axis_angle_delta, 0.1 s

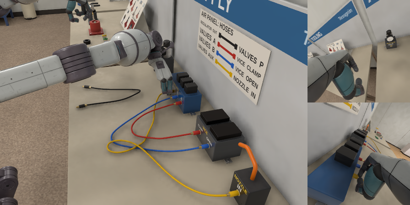R 959 -78 34, 10 -6 -99, -17 -98 4, 0, tips 23 47 133, 27 68 136, 9 54 86. L 675 378 283, 1 0 -100, -90 -44 0, 13, tips 24 -35 133, 26 -82 135, 8 -54 93. Base. Camera 515 -1001 678, 31 76 -56, 92 -38 -1

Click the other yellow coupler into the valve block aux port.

right position: -0.2 0.0 -0.3; rotation: 0.12 0.99 0.05 0.3; thumb: 0.2 0.4 -0.1; index: 0.1 -0.6 -0.3; middle: 0.0 0.0 0.1
left position: 0.2 0.0 -0.1; rotation: 0.24 0.97 -0.04 0.1; gripper: 1.3; thumb: 0.0 0.0 0.0; index: 0.0 0.0 0.0; middle: -0.1 0.0 0.0
base: 0.0 0.0 0.0
